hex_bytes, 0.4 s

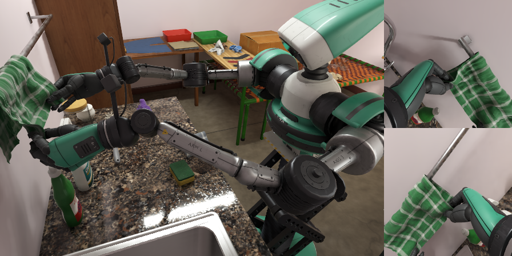R -367 293 558, -42 13 -90, -89 12 43, 0, tips 15 42 125, 21 49 125, 5 48 126, -13 47 122, -27 49 109. L -313 295 396, -89 13 44, 42 -13 90, 0, tips 15 -40 125, 22 -51 126, 6 -48 125, -13 -47 121, -28 -49 110. Base. Camera 826, -1 57 82, 100 1 0

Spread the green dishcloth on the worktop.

94769E6737F66F6921FFF80080080080080080080080080080080080080080080093897266E7F86E26F3FFF800800800800800800800800800800800800800800800800800800
